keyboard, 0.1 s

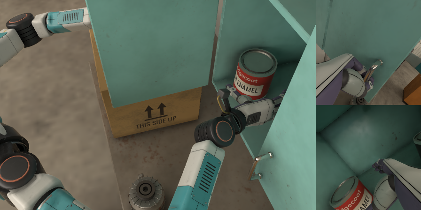R 242 676 558, 17 29 94, 98 0 -18, 93, tips 14 -27 114, 21 120 109, 4 121 113, -13 122 109, -30 117 86. L -151 706 637, -29 44 -85, -95 1 33, 0, tips 13 -45 120, 21 -50 119, 3 -48 120, -13 -53 120, -28 -50 106. Camera 1231, -3 80 60, 100 4 0

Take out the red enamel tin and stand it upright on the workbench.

R> d2 f2 w7
